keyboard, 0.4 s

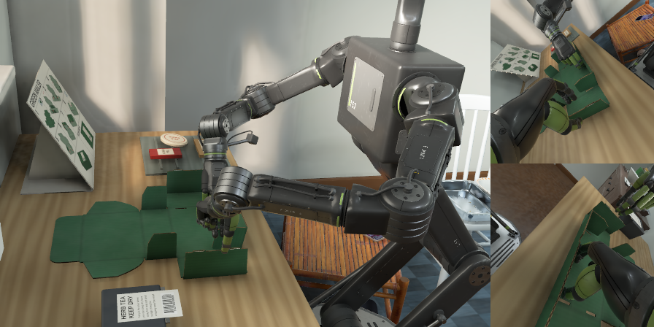R -14 718 1230, -3 99 11, 20 11 -97, 64, tips 15 7 124, 23 86 125, 6 86 125, -10 41 66, -21 39 59. L -4 636 971, -2 100 6, 26 7 -96, 38, tips 15 -20 124, 23 -73 125, 6 -73 125, -10 -40 66, -21 -39 59. Base. Camera 739, 3 42 91, 100 -7 0

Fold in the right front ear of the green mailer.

R> z5 index 0 0 1 L> a2 f44 w5 e1 x11 thumb 0 -5 0 index 0 6 0 middle 0 6 0
